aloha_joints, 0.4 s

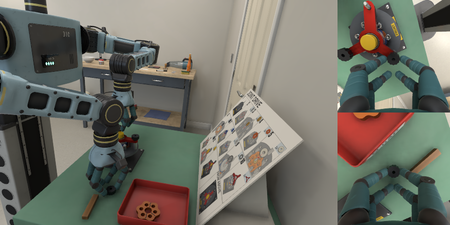R joints 85 52 -110 113 -103 69 9, 409 -192 18, 0 0 -100, -56 -83 0, 20, tips 19 -18 131, 19 18 131, -19 7 127, -19 -7 127. L joints 83 27 -95 118 -99 86 -110, 343 29 97, 0 0 -100, -93 38 0, 25, tips 19 20 131, 19 -22 131, -19 -12 129, -19 11 129. Torso joints 730. Base. Camera 647 -584 403, -20 92 -34, 97 24 9
[1.454, 0.463, -1.659, 2.067, -1.730, 1.499, -1.915, 0.23, 0.019, 0.020, 0.131, 0.019, -0.022, 0.131, -0.019, -0.012, 0.129, -0.019, 0.011, 0.129, 1.482, 0.905, -1.916, 1.976, -1.798, 1.210, 0.150, 0.18, 0.019, -0.018, 0.131, 0.019, 0.018, 0.131, -0.019, 0.007, 0.127, -0.019, -0.007, 0.127, 0.730, 0.000, 0.000, 0.000]

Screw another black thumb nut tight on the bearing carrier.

[1.382, 0.456, -1.607, 2.122, -1.776, 1.556, -0.703, 0.27, 0.019, 0.023, 0.131, 0.019, -0.023, 0.131, -0.019, -0.022, 0.130, -0.019, 0.021, 0.130, 1.482, 0.905, -1.916, 1.977, -1.798, 1.210, 0.150, 0.05, 0.019, -0.009, 0.128, 0.019, 0.006, 0.127, -0.019, 0.005, 0.127, -0.019, -0.005, 0.127, 0.730, 0.000, 0.000, 0.000]
